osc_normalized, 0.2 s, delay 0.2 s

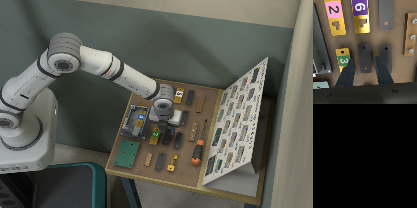R 614 -35 46, 0 0 -100, 95 -31 0, 35. Base. Camera 645 -918 1544, -4 56 -83, 100 -6 -8

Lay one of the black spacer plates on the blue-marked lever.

[-0.002, 0.005, -0.066, 0.000, 0.000, 0.000, 0.36, 0.000, 0.000, 0.000]
